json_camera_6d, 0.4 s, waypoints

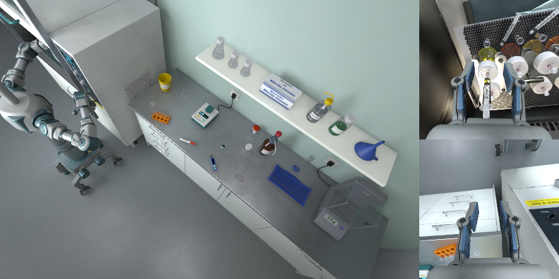R -843 -178 1489, -11 45 89, -73 -64 24, 36. L -1096 -674 1743, -10 45 89, -63 -72 29, 49. Base. Camera 1502, 11 -45 -89
{"right": {"position": [-0.843, -0.178, 1.489], "rotation": [-0.679, 0.617, -0.397, -0.726, -0.645, 0.239], "gripper": 0.036}, "left": {"position": [-1.096, -0.674, 1.743], "rotation": [-0.769, 0.533, -0.353, -0.631, -0.718, 0.292], "gripper": 0.049}, "base": [0.000, 0.000, 0.000]}

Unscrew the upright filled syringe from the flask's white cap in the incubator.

{"right": {"position": [-0.843, -0.178, 1.489], "rotation": [-0.679, 0.617, -0.397, -0.726, -0.644, 0.240], "gripper": 0.036}, "left": {"position": [-1.070, -0.691, 1.754], "rotation": [-0.769, 0.534, -0.351, -0.631, -0.721, 0.285], "gripper": 0.036}, "base": [0.000, 0.000, 0.000]}
